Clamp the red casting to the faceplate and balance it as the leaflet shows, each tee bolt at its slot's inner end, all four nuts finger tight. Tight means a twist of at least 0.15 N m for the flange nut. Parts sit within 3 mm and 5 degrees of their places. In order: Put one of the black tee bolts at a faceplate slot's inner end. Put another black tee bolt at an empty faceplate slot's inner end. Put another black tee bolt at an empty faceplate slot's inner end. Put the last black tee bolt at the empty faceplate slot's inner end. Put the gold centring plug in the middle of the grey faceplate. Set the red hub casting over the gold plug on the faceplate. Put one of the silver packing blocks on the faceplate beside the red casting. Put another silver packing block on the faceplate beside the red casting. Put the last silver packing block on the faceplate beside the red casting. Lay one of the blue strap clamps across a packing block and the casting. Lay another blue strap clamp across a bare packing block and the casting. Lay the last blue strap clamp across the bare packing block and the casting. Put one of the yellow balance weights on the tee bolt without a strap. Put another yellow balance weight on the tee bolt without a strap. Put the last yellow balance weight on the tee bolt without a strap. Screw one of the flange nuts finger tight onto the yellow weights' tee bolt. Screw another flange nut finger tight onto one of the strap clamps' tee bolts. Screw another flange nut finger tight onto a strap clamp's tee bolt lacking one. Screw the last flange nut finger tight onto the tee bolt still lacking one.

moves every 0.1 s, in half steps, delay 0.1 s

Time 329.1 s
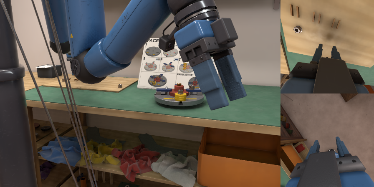C516 R534532350533589469432500427057e467525413 L399572623501600499599499486033e407517547

L422510550501456502500
L438508540503466501500
L452506531503474501500
L473502519501486502500
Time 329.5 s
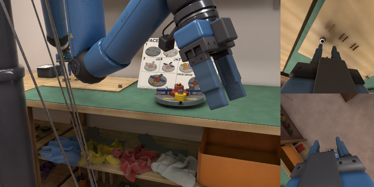C516 R534532350534589469432500427057e467525413 L383574633501600500598499517033e401511557

hold
L498500501
hold
hold
L499506498500498500500
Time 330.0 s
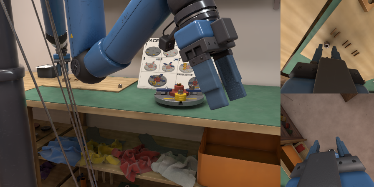C516 R534532350533589469432500427057e467525413 L381574635500600500598500521033e400510558

L499514498
L501524497
L499528498
L499524498500498500500
